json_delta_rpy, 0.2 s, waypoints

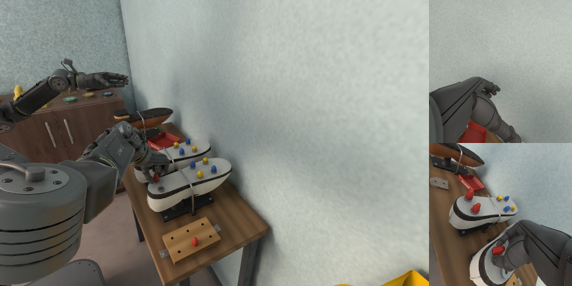R 437 -215 134, -1 -1 -100, 94 33 -2, 8, tips 11 25 104, 14 55 106, 6 36 54, -8 34 49, -18 34 44. L 496 202 301, 51 -85 -9, -86 -52 2, 81, tips 13 10 103, 18 -89 104, 3 -89 105, -11 -90 102, -24 -88 86. Base. Camera 238 -736 592, 53 66 -53, 79 -61 3

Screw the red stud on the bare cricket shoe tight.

{"right": {"position": {"x": 0.9, "y": -0.6, "z": 1.2}, "rotation": {"roll": 0.4, "pitch": -0.5, "yaw": 53.8}, "grip": 0.14, "thumb": {"thumb_x": 0.6, "thumb_y": -2.6, "thumb_z": 0.0}, "index": {"index_x": 0.1, "index_y": 1.1, "index_z": -0.1}, "middle": {"middle_x": 0.0, "middle_y": 0.0, "middle_z": 0.1}, "ring": {"ring_x": -0.1, "ring_y": -0.8, "ring_z": 1.4}, "little": {"little_x": 0.3, "little_y": 0.0, "little_z": -0.1}}, "left": {"position": {"x": 0.4, "y": 0.4, "z": -0.3}}, "base": {"forward": -0.2, "left": 0.1, "turn_left": 0.0}}
